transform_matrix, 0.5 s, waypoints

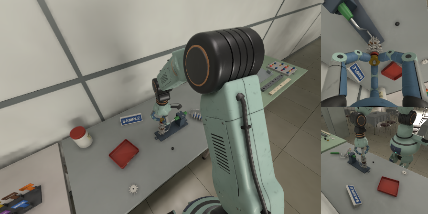R 475 15 156, -1 0 -100, -63 78 0, 20, tips 0 -18 132, 16 8 132, -15 9 131. Base. Camera 47 182 754, 65 -24 -73, -35 -94 0
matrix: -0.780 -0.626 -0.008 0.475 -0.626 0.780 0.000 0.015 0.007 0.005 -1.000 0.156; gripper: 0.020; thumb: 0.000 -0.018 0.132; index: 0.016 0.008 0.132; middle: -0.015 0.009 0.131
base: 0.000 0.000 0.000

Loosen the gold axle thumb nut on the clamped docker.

matrix: -0.187 -0.982 -0.007 0.475 -0.982 0.187 0.000 0.016 0.001 0.007 -1.000 0.158; gripper: 0.005; thumb: 0.000 -0.014 0.129; index: 0.007 0.004 0.126; middle: -0.008 0.004 0.126
